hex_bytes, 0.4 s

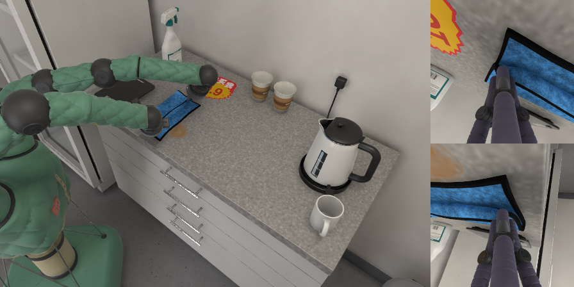R -224 867 879, -14 78 60, -38 52 -76, 6. L -90 867 1069, -31 81 51, 9 55 -83, 5. Camera 906, 1 73 68, 100 -2 0

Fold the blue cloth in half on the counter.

8248108038127F6802F5381682580B8157F77FDFFF
